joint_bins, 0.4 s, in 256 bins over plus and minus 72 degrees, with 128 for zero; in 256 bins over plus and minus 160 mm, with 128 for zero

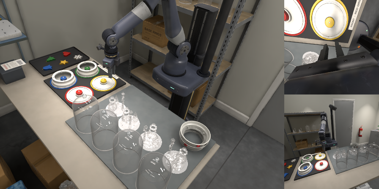R joints 21 32 93 -2 56 46, 454 -155 108, -3 -2 -100, -91 -42 4, 25. Torso joints 518. Base. Camera 1031 569 763, -58 -49 -65, -69 72 8

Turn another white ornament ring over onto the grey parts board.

102 121 138 127 125 135 57 128 128 128 128
